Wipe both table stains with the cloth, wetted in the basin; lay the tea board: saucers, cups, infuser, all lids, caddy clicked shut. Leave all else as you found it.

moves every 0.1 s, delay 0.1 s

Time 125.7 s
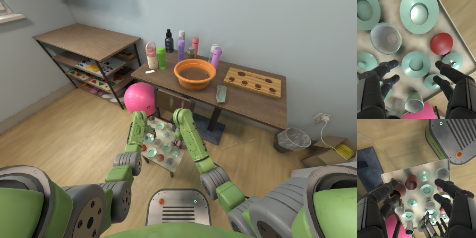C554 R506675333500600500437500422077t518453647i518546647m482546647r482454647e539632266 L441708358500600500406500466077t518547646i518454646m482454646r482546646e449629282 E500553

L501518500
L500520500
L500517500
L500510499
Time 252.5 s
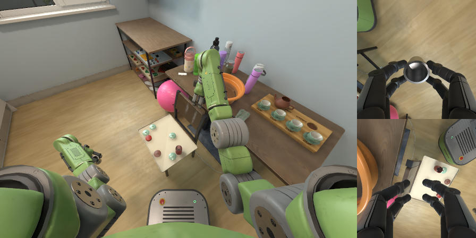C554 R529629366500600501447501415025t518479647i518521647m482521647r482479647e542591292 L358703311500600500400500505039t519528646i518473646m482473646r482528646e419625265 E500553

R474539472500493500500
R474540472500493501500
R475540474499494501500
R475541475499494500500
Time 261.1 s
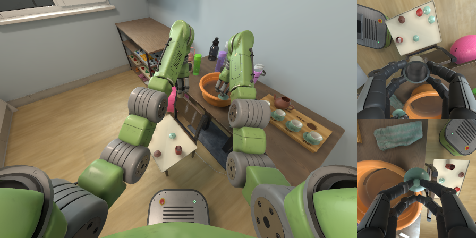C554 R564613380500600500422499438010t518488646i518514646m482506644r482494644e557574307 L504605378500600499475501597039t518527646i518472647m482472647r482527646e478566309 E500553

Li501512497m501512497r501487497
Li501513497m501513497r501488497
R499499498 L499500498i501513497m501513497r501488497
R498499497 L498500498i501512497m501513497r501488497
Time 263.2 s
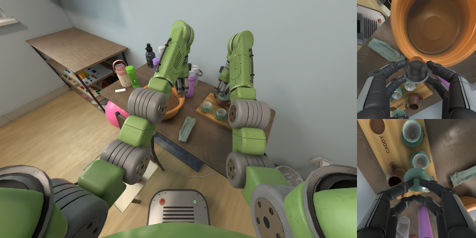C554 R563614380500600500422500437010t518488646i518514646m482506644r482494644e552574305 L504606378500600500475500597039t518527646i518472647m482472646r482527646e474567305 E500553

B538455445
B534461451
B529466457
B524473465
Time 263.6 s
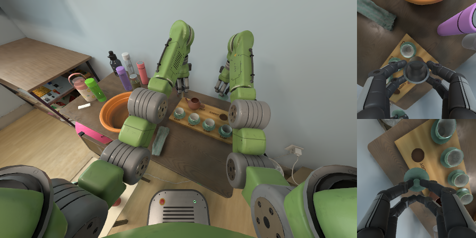C554 R563614379499600499422499437010t518488646i518514646m482506644r482494644e553574304 L504606378500600500475500597039t518527646i518472647m482472646r482527646e474567305 E500553

B517481475
B511489485
Rt500509496i500488496
hold
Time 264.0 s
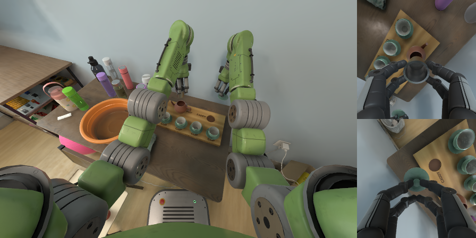C554 R562614379499600500422499437010t518488646i518514646m482506644r482494644e555574305 L503606378500600500475500597039t518527646i518472647m482472646r482527646e476567307 E500553

hold
hold
hold
hold
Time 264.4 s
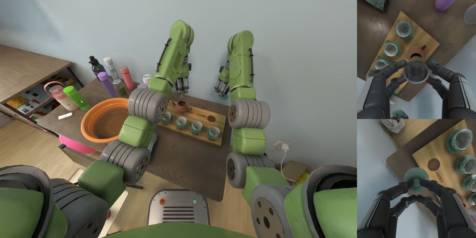C554 R563613380500600500422500438010t518488646i518514647m482506644r482494644e557574307 L504605378500600500475500597039t518527646i518472647m482472646r482527646e479567309 E500553

hold
hold
hold
L499505498
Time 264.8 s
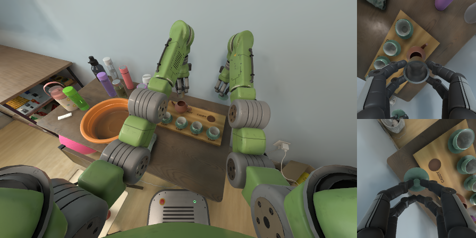C554 R563613380500600500422500437010t518488646i518514647m482506644r482494644e557574306 L504605378500600500475500597039t518527646i518472647m482472646r482527646e478567309 E500553

L501513498
L502519498
L502521499501501500500
L501520498
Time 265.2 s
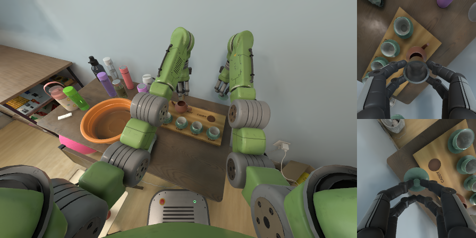C554 R563613380500600500422500437010t518488646i518514647m482506644r482494644e557574306 L505612378500600500475500597039t518527646i518472647m482472646r482527646e479571309 E500553

L500515498
L499507498
L499502498
hold
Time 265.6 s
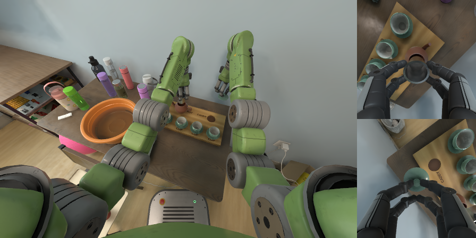C554 R563613380500600500422500437010t518488646i518514647m482506644r482494644e557574306 L505618378500600501476499597039t518527646i518472647m482472646r482527646e479577308 E500553

hold
hold
hold
L499498498
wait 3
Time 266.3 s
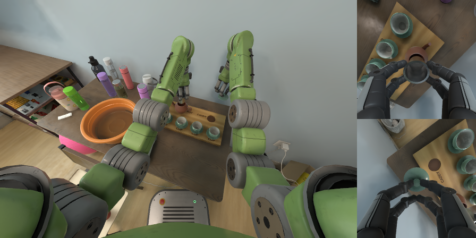C554 R563613380500600500422500437010t518488646i518514647m482506644r482494644e557574306 L505617378500600501476499597039t518527646i518472647m482472646r482527646e479577308 E500553

L500507499499500500500
L500516500
L499521500
L499522498
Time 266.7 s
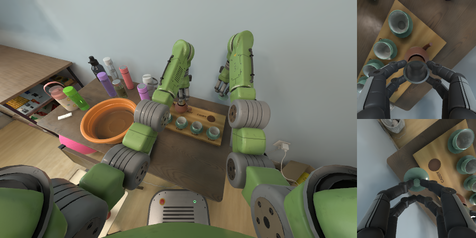C554 R563613380500600500422500437010t518488646i518514647m482506644r482494644e557574306 L505623378500600499476501597039t518527646i518472647m482472646r482527646e479581308 E500553

L499521498
L499519498
L499515498
L499510499t500494498i500510498m500510498r500491498
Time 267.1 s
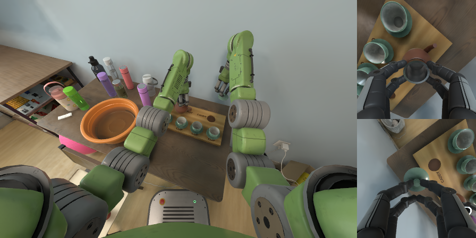C554 R563613380500600500422500437010t518488646i518514647m482506644r482494644e557574306 L505632378500600499476500597039t518527646i518472647m482472646r482527646e479587308 E500553

L499504499t500498499i500503499m500503499r500497499
Lt500501500i500499500m500499500r500501500
Lt500501500i500499500m500499500r500501500
Lt500502500i500498500m500498500r500501500
Lt500502500i500498500m500498500r500502500
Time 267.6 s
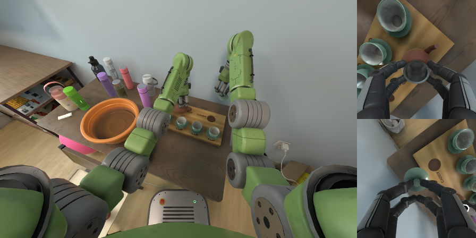C554 R563613380500600500422500437010t518488646i518514647m482506644r482494644e557574306 L505633378500600500476500597043t518529646i518471647m482471646r482529646e479588308 E500553

Lt500504500i500495500m500495500r500505500
hold
Li500497500m500497500
hold
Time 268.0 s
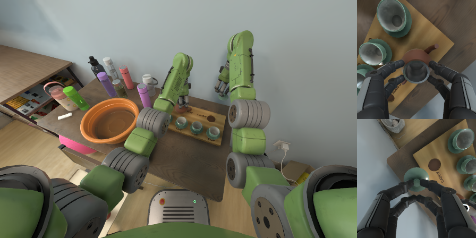C554 R563613380500600500422500437010t518488646i518514647m482506644r482494644e557574306 L505633378500600500476500597052t518533646i518466647m482466646r482534646e479588308 E500553

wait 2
L499492498
L499483497t500498500i500503500m500502500r500498500
L497475495t500492500i500508500m500508500r500492500
L494471491t500489500i500512500m500512500r500489500
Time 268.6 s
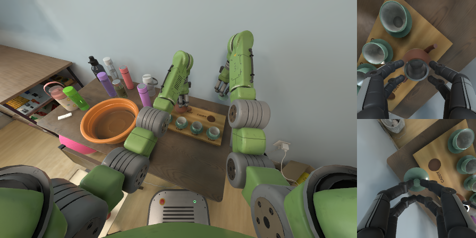C554 R563613380500600500422500437010t518488646i518514647m482506644r482494644e557574306 L505630378500600500476500597051t518533646i518466647m482466646r482534646e479586308 E500553

L491469487t500490500i500511500m500511500r500489500
L490470484499499500500t500497499i500506498m500505499r500495499
L491475485t500500501i500502500m500501500r500500501
L492483488t500500501i500501500m500501500r500500501
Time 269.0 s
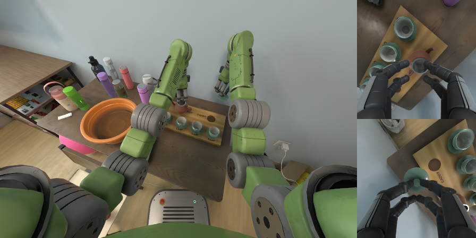C554 R563613380500600500422500437010t518488646i518514647m482506644r482494644e557574306 L503617373500600500475500597028t518522646i518478646m482478646r482522646e477579304 E500553

L495491493500500500500t500496499i500506499m500506499r500495499
Lt500498500i500501500m500501500r500498500
Lt500498500i500502500m500502500r500497500
Lt500495499i500506498m500506498r500493498e500493502
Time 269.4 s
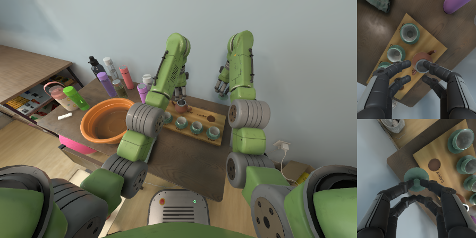C554 R563613380500600500422500437010t518488646i518514647m482506644r482494644e557574307 L501613371500600500475500597023t518520646i518481646m482480646r482520646e476576302 E500553

Lt500501500i500499501m500499501r500500501
Lt500502501i500497501m500498501r500502501
Lt500503501 B500501500
B496508504
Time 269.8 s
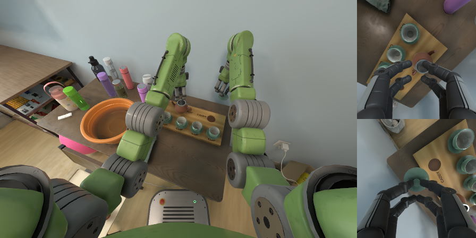C554 R563613380500600500422500437010t518488646i518514647m482506644r482494644e557574306 L501613371500600500475500597022t518520646i518482646m482481646r482519647e476575302 E500553

Lr500501500 B489520512
B481533519
B476543524
B474547526
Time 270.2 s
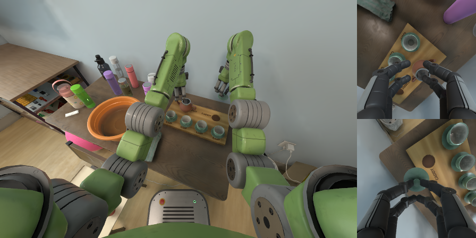C554 R562614379499600499422499437010t518488646i518514647m482506644r482494644e554574305 L499613370499600499475500597025t518521647i518480646m482480646r482520647e472575300 E500553

B475545526
B478537522
B485526515
B493512507
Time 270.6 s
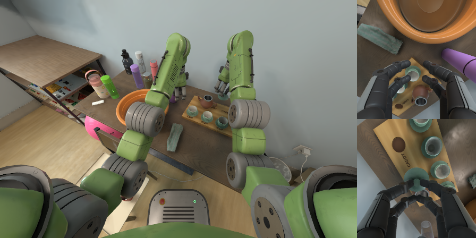C554 R564613380501600500422500438010t518488646i518514647m482506644r482494644e559574307 L502612371501600500475500597025t518521647i518480646m482480646r482521647e478575303 E500553

Ri500487495
hold
hold
hold
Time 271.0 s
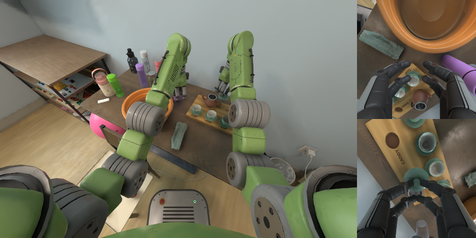C554 R563614380500600499422499438010t518488646i518514647m482506644r482494644e556574306 L501613371500600499475501597025t518521647i518480646m482480646r482521647e475575302 E500553

hold
hold
hold
hold
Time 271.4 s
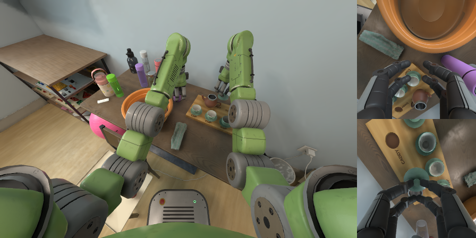C554 R563613380500600500422500437010t518488646i518514647m482506644r482494644e557574307 L501613371500600500475500597025t518521647i518480646m482480646r482521647e476575302 E500553

hold
L488499502500498500500
L475499504501496500500
L462499507501493500500
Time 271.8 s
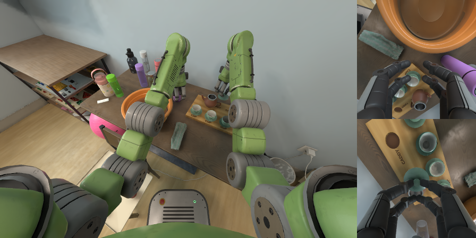C554 R563613380500600500422500437010t518488646i518514647m482506644r482494644e557574306 L497613372500600500473500596025t518521647i518480646m482480646r482521647e473575302 E500553

L454500508500491500500
L449499506500491500500
L446499503500491500500
L446499500500490500500
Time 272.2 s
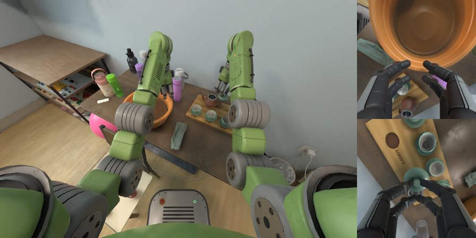C554 R563613380500600500422500437010t518488646i518514647m482506644r482494644e557574306 L478613375500600500461500592025t518521647i518480646m482480646r482521647e463576302 E500553

L446499497500490500500
L446500495500490501500
L447500494500490501500
L447499494500490500500
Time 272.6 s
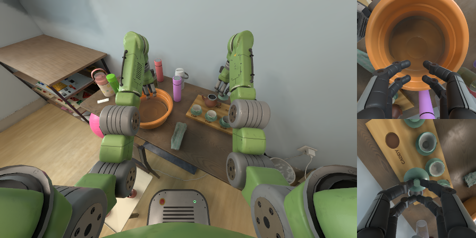C554 R563613380500600500422500437010t518488646i518514647m482506644r482494644e557574306 L454613374500600500447500585025t518521647i518480646m482480646r482521647e452577300 E500553

L447499494500490500500
L447500494500491501500
L447499494500491501500
L447499494500490500500
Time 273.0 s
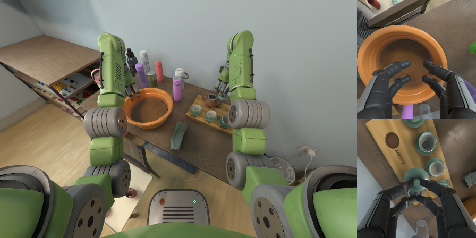C554 R563613380500600500422500437010t518488646i518514647m482506644r482494644e557574306 L434613372500600500437500577025t518521647i518480646m482480646r482521647e444577299 E500553

L447500493500490500500
L448502491500490501500
L449504486500490501500
L453509479500490501500
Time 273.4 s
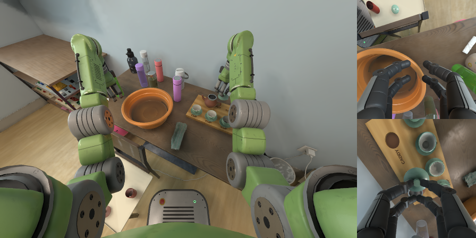C554 R563613380500600500422500437010t518488646i518514647m482506644r482494644e557574306 L408614368501600500424500566025t518521647i518480646m482480646r482521647e430577298 E500553

L459515473500491501500
L466520467500491500500
L471523463500490500500e491520477
L474525460500490501500e495519473
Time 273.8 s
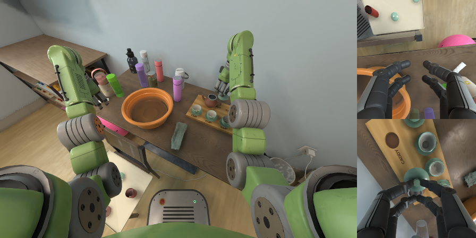C554 R563613380500600500422500437010t518488646i518514647m482506644r482494644e557574306 L392620358500600500417500556025t518521647i518480646m482480646r482521647e425583292 E500553

L475525460499490501500e496518473
L476525460499490500500e496515474
L476526460500490500500
L476528462500491500500
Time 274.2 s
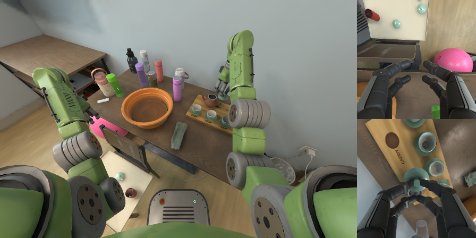C554 R563613380500600500422500437010t518488646i518514647m482506644r482494644e557574307 L381631341500600500409500542025t518521647i518480646m482480646r482521647e423590280 E500553

L477531464499491500500
L479534466499490500500
L480537469499490501500
L481541473500490501500
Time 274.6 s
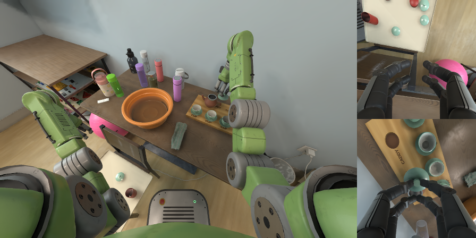C554 R563613380500600500422500437010t518488646i518514647m482506644r482494644e557574307 L369647323500600500404500527025t518521647i518480646m482480646r482521647e422604269 E500553

L483543476500490500500
L484545477500490500500
L484545478500491501500
L485546478500491501500
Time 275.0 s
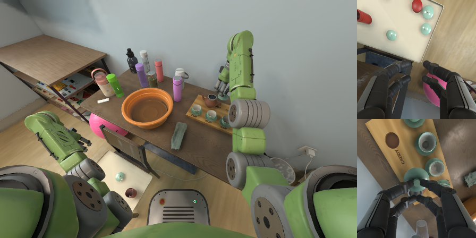C554 R563613380500600500422500437010t518488646i518514647m482506644r482494644e557574307 L362667313501600500401501512025t518521647i518480646m482480646r482521647e421615264 E500553

L485545479500490501500
L484545479500490501500
L484545478500490501500
L484545478501490501500
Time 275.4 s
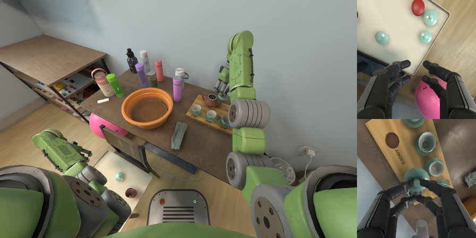C554 R563613380500600500422500437010t518488646i518514647m482506644r482494644e557574307 L356685305500600500400500499025t518521647i518480646m482480646r482521647e419621262 E500553

L485545479501491501500
L486543480500491501500
L487540482500491501500
L489533486500493501500
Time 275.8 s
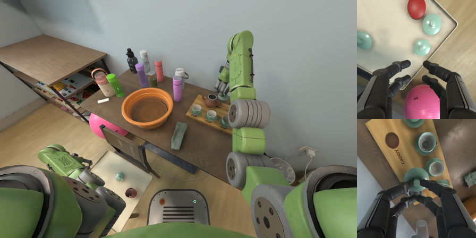C554 R563613380500600500422500437010t518488646i518514647m482506644r482494644e558574307 L349705296501600500401500485025t518521647i518480646m482480646r482521647e415626260 E500553

L493524490500495501500
L497512495
hold
hold
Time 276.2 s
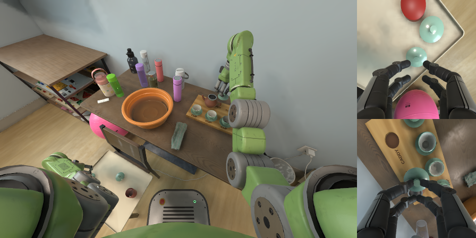C554 R563613380500600500422500437010t518488646i518514647m482506644r482494644e558574307 L346716291500600500403500477025t518521647i518480646m482480646r482521647e411627260 E500553

hold
hold
L500499499
L500503499
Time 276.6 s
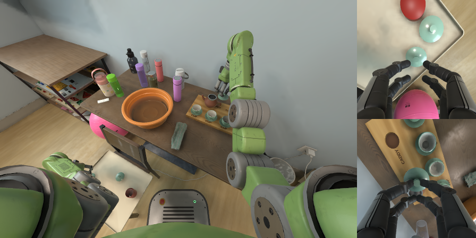C554 R563613380500600500422500437010t518488646i518514647m482506644r482494644e558574307 L346716292500600500403500477025t518521647i518480646m482480646r482521647e411627260 E500553

L501511500
L501517500501500500500
L501517500
L500512500
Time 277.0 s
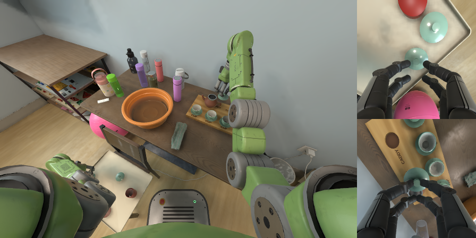C554 R563613380500600500422500437010t518488646i518514647m482506644r482494644e558574307 L346722292500600500403500477025t518521647i518480646m482480646r482521647e409627260 E500553

L500504500500500500500
hold
Rt500508497i500486494
Lt500495500i500505500m500505500r500494500
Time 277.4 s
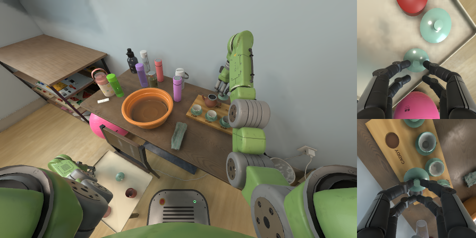C554 R563613380500600500422500437010t518488646i518514647m482506644r482494644e558574307 L346724292500600500403500477025t518521647i518480646m482480646r482521647e407626261 E500553

Li500510500m500510500
Lt500495500i500505500m500505500r500494500
Lt500495500i500505500m500505500r500494500
Lt500495500i500503500m500503500
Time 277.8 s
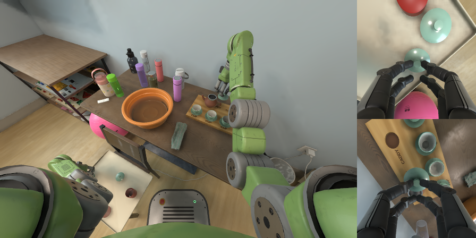C554 R563613380500600500422500437010t518488646i518514646m482506644r482494644e558574307 L346724292500600500403500477013t518515647i518486647m482487647r482514647e407626261 E500553

Lt500497498i500505498m500504498r500496498
Lt500495497i500510496m500508496r500492496
Lt500492496i500514494m500511495r500489495
hold
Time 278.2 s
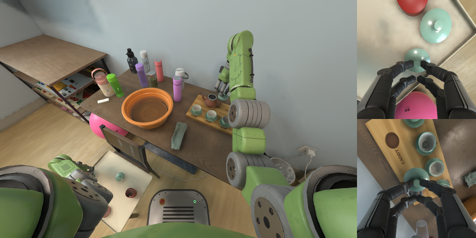C554 R563613380500600500422500437010t518488646i518514646m482506644r482494644e558574307 L346724292500600500403500477011t518514646i518487646m482493644r482507644e407626261 E500553

Lt500491496i500513495m500507497
hold
hold
Lt500491497
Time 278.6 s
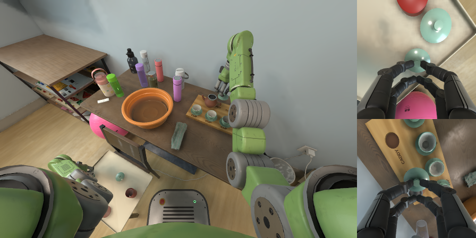C554 R563613380500600500422500437010t518488646i518514646m482506644r482494644e558574307 L346724292500600500403500477010t518514646i518488646m482494644r482506644e407626261 E500553

hold
L501499500
L502499500
hold
hold
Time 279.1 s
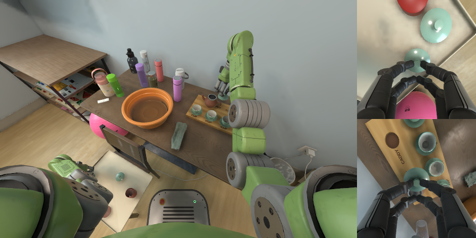C554 R563613380500600500422500437010t518488646i518514646m482506644r482494644e558574307 L346724292500600500403500477010t518514646i518488646m482494644r482506644e408626261 E500553

hold
R490499498500498500500 L500488500
R478499498501496500500 L501475501
R466499498501494500500 L505463505500503500500
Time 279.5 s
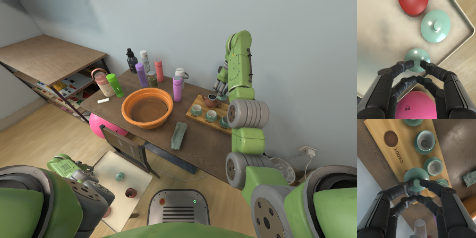C554 R559613380500600500424500435010t518488646i518514646m482506644r482494644e555575306 L346719292500600500403500477010t518514646i518488646m482494644r482506644e410627260 E500553

R457498497500492500500 L509454510500506500500
R453498497500491500500 L512450515500508500500
R454499497500491500500 L515449518500509499500
R462499498500493501500 L517450520500509499500
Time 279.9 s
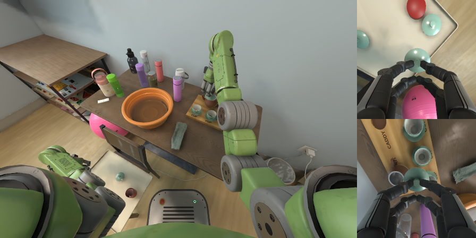C554 R541613379501600500432501427010t518488646i518514646m482506644r482494644e548575306 L350701297500600500401500486010t518514646i518488646m482494644r482506644e416626259 E500553

R473499498500495501500 L518450522500509500500
R487499498 L519450522500510500500
R497499498 L518450521499510499500
L518450522499509499500
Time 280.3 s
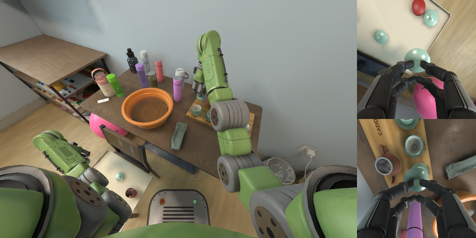C554 R531613379500600500436500423010t518488646i518514646m482506644r482494644e542575306 L357680307499600501400499500010t518514646i518488646m482494644r482506644e421622261 E500553

L518451522500509499500
L518451522500510499500
L519451523500510499500
L520451523500509499500
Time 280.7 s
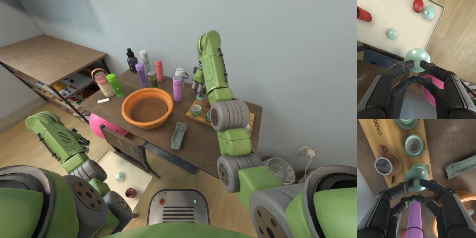C554 R531613379500600500436500423010t518488646i518514646m482506644r482494644e542575306 L366656318500600500401500516010t518514646i518488646m482494644r482506644e422611267 E500553

L520452523500509499500
L523455525500509500500
R501499499 L526460528500509500500
L527466533500509500500
